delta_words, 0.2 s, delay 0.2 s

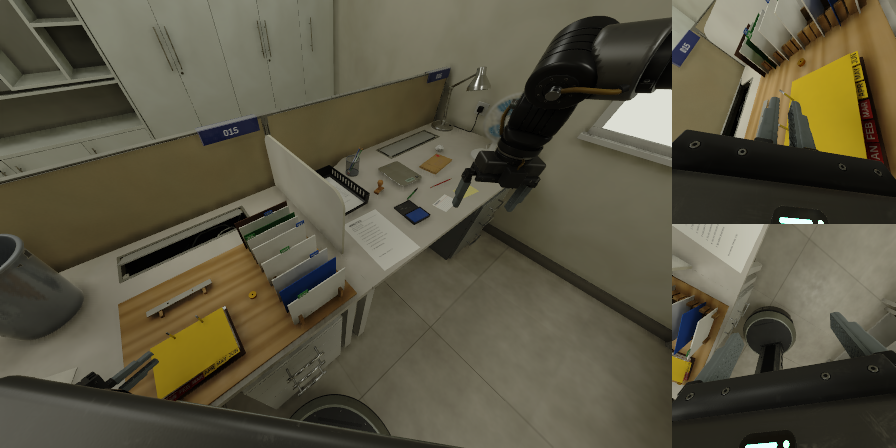R 347 348 399, 0 100 0, 99 0 -12, 110. L -455 624 136, 42 31 86, 36 81 -46, 13. Base. Camera 776, 0 72 69, 100 0 0

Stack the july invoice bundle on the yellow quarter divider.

R right 0 L right 18 up 25 away 94 tipnear 11 tipright 8 B500500500
